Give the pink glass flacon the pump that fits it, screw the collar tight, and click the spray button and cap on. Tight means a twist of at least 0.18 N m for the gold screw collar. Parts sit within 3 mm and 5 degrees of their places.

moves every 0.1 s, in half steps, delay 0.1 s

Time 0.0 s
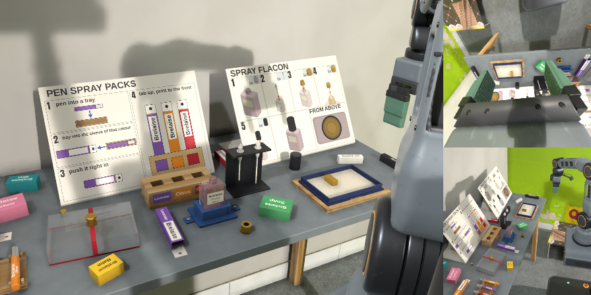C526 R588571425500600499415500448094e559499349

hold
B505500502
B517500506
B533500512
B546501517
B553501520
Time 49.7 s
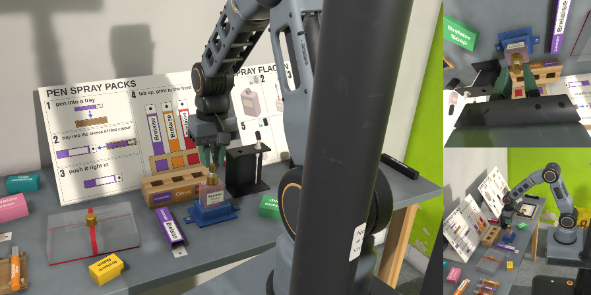C526 R495611453500600500409500458024e522506395

hold
hold
hold
hold
R500508500
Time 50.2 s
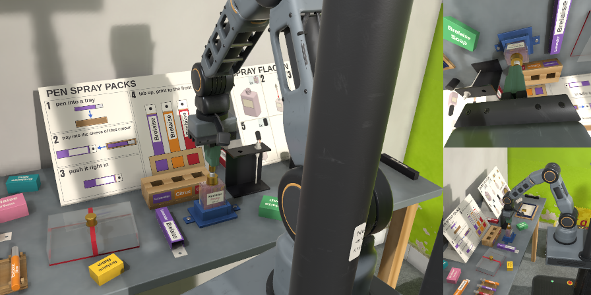C526 R495611453500600500409500458000e522506395

R500516500
R501520498
R501520498
R501518498
hold
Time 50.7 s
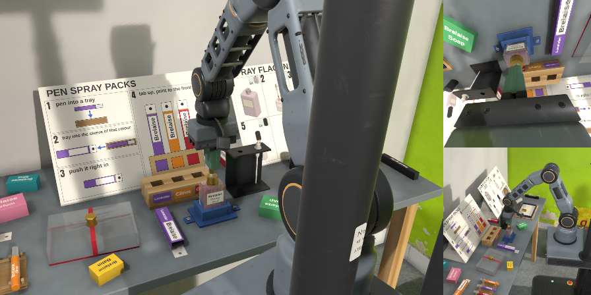C526 R495613453500600500409500458000e522507397

hold
R503498499
R509484504500500500540
R536472523500500500540
R565468543500500500540
R590480555500500500540
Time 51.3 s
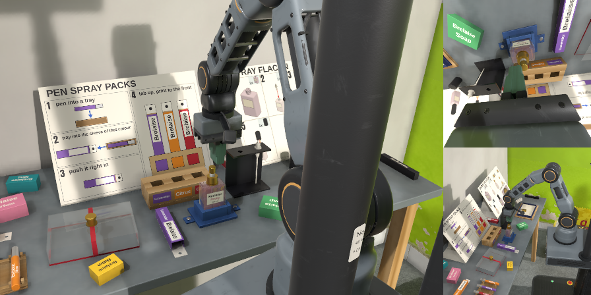C526 R500609456500600500409500458000e523506396

R603492560500500500540
R609504562500500500540
R610512565501500498535
R607518568
R603522573
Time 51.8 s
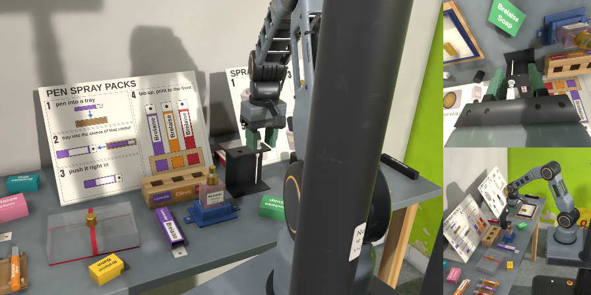C526 R524608470499600500409499458041e532509403

R596528579
R589534586
R575540594
R560546599
R543556599
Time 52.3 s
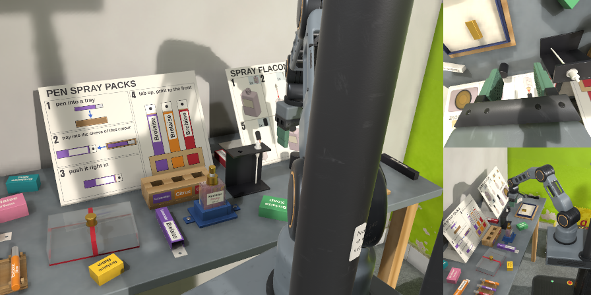C526 R548616492500600500409500458058e542522420

R526562592
R510560566
R502550537
R498530516
R498514506
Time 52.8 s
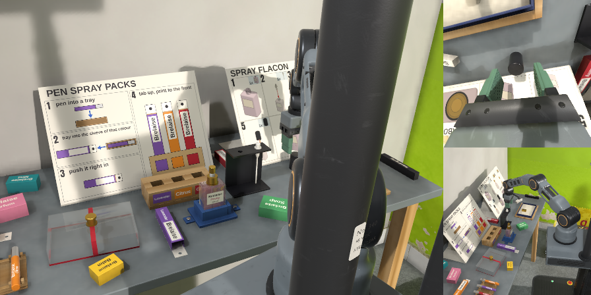C526 R554631512500600500409500458058e546545435

hold
hold
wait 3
R501510503500500500488
R502522505
R503536503
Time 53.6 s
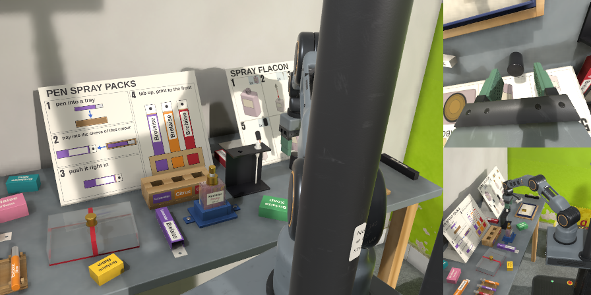C526 R554632512500600500409500458058e545547436

R501544503
R500540500
R500530500
R500514500
hold
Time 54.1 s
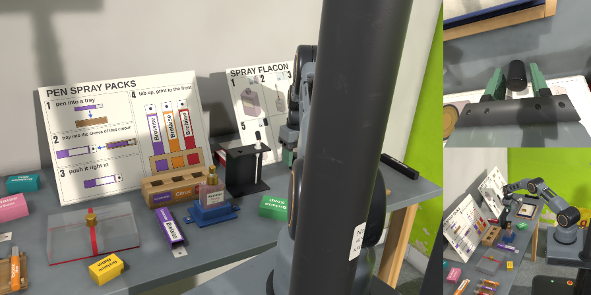C526 R555642513500600500409500458046e546553438

hold
R500500500500500500460
R500500500500500500460
R500500500500500500460
hold
R500500500500500500460
R500500500500500500465
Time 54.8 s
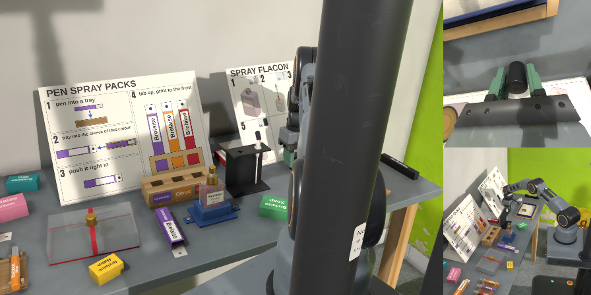C526 R555642513500600500409500458033e546553439

hold
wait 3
R499482497
R498460493
R493428480
R485406462
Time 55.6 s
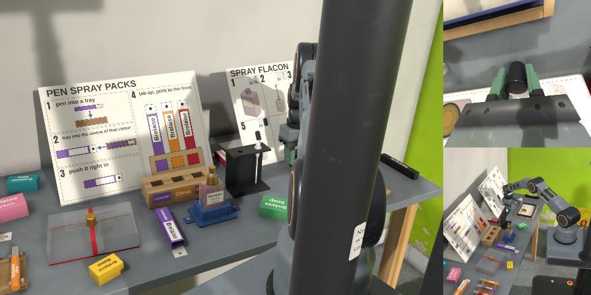C526 R554639512500600501409500458032e546550438

R475398438
R462406421
R450420409
R439434403
R428446399
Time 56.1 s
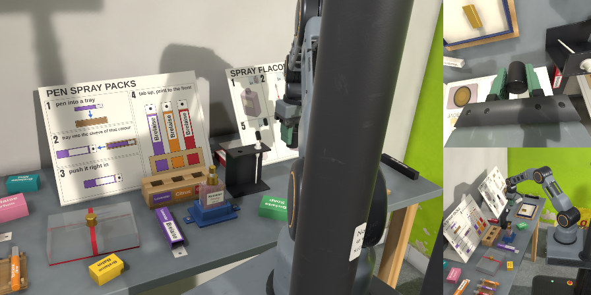C526 R547615496500600501409501458032e541524422

R418456401
R410466407
R404474411
R396482416
R389490422
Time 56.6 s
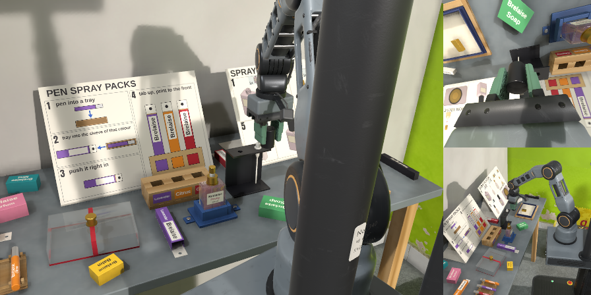C526 R526604470501600501409501458032e533507401

R387500432
R389508443
R410516460
R438520478
R469516490
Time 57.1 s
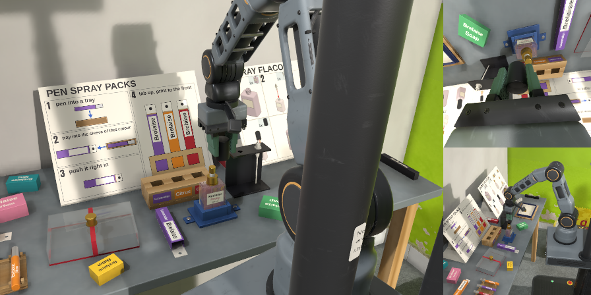C526 R499605454501600501409501458032e525504392

R490508498
R498504499499500502500
hold
hold
hold
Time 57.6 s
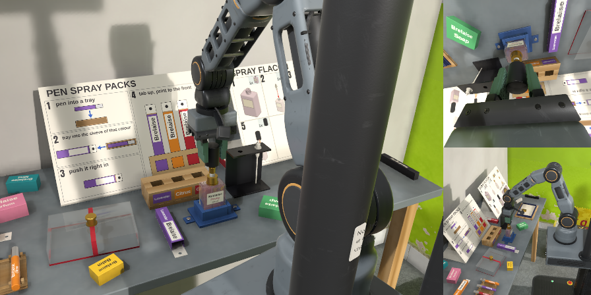C526 R495607453500600500409500458032e523505393

hold
R501506503496500499500
R500516504493500497500
R498524506489500496500
R499526504488500493500
R499524504488500493500
R499520502489500496500
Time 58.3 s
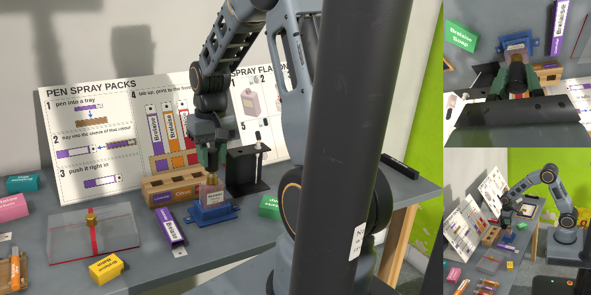C526 R495611454502600494409500458032e521508399

R499514502491500496500
R500510500
R501506496496500499500
R503502493
R502502494500500500500
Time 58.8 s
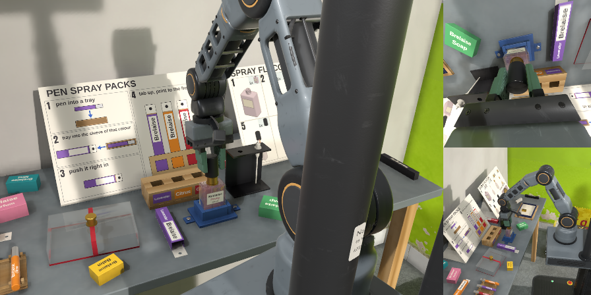C526 R495615454506599486409500458032e519511403

R501504498504500501500
R500506500509500504500
R500506500515500506500
R501506498518500509500
R500506500518500509500
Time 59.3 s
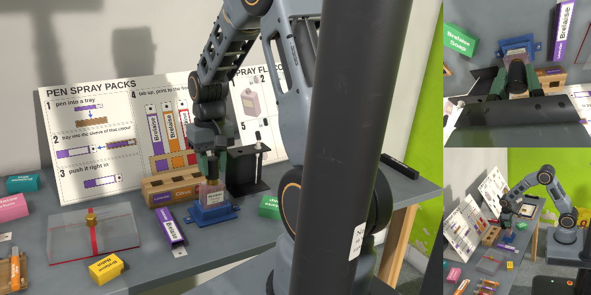C526 R495616453504600492409500458032e519510401

hold
R500500500504500501500
hold
hold
R500508500
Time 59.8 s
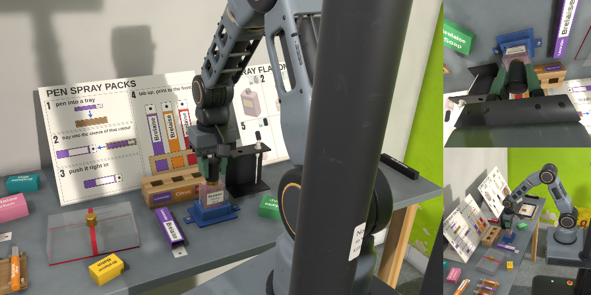C526 R495617453500600500409500458032e521508399

R500518500
R500522500
R500518500
R501516498
hold
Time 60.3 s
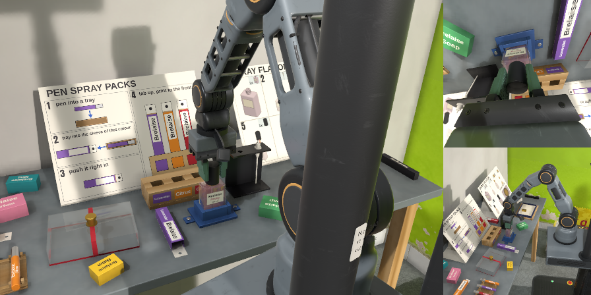C526 R495619453500600501409500458032e520509400

R501510498
R501504498
R501498498
R501492498
hold
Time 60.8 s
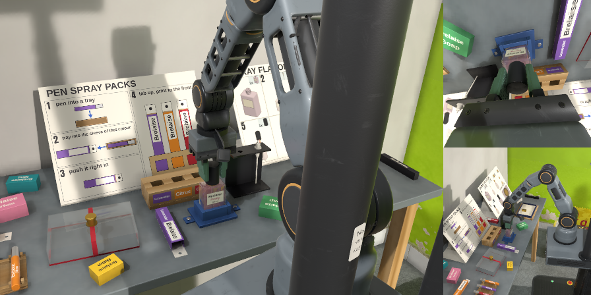C526 R495619453500600500409500458032e520509400

R500494500
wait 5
R500500500
R500504500
hold
hold
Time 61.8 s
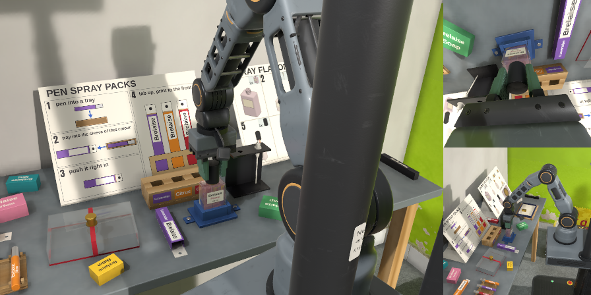C526 R495619453500600500409500458032e520509400

hold
R500498500500500500516
hold
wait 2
R500500500
hold
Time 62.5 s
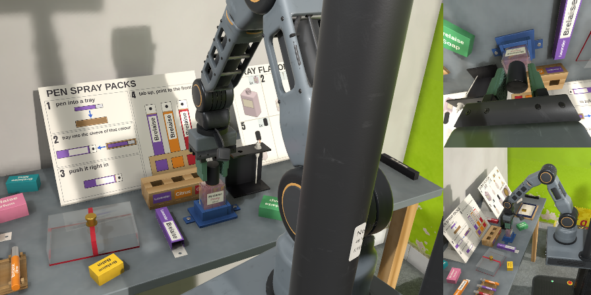C526 R495619453500600500409500458044e520509400

hold
hold
R500484500500500500512
R501464498
R504436489
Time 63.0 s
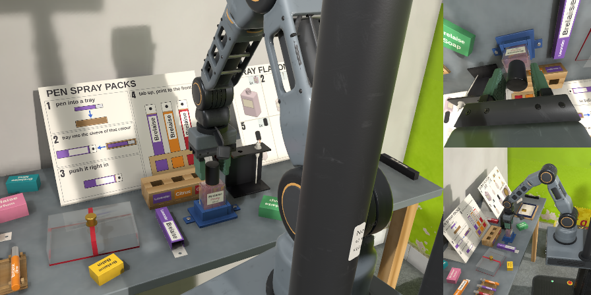C526 R495617453500600500409500458048e520508399

R512420475
R524430449
R534454430
R530476434
R521488452
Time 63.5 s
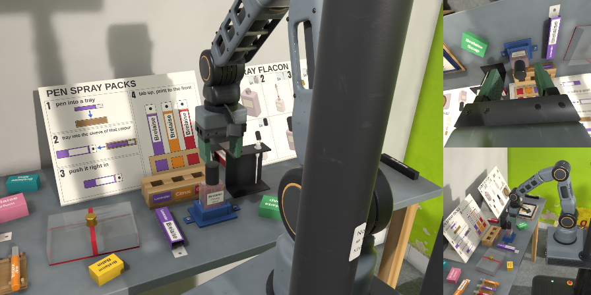C526 R500601442500600501409500458060e528501383

R511496477
hold
hold
hold
hold
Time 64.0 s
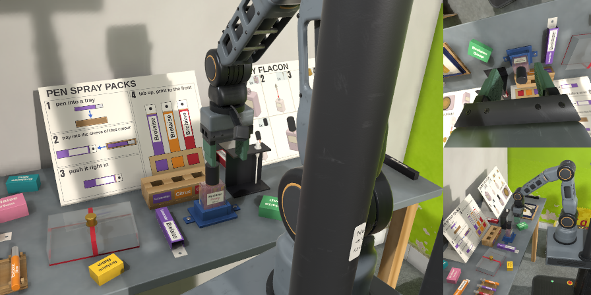C526 R503600437500600500409500458060e531499377

hold
hold
hold
hold
hold
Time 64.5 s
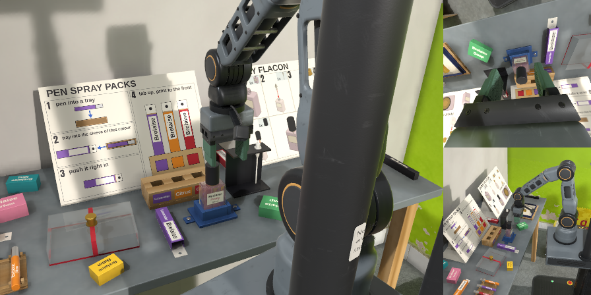C526 R503600437500600500409500458060e531499377

hold
hold
hold
hold
hold
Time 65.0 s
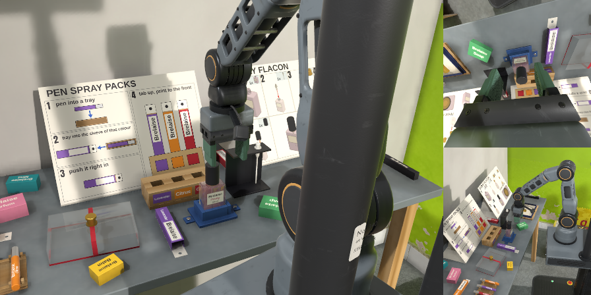C526 R503600437500600500409500458060e531499377

done
